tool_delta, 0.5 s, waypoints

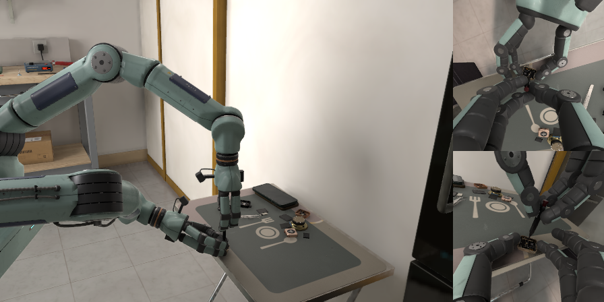R -7 645 1007, 93 34 -12, -4 -25 -97, 45, tips 0 -27 177, 15 54 178, -15 27 182. L 10 581 1008, 1 100 -6, -22 6 97, 0, tips 0 10 176, 15 -10 178, -15 2 174. Camera 668, 1 34 94, 100 -2 0

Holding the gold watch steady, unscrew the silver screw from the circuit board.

R500500500500500500486t500508498i500500500m500488497 L505504502500494398500t500479490i500526487m500510494
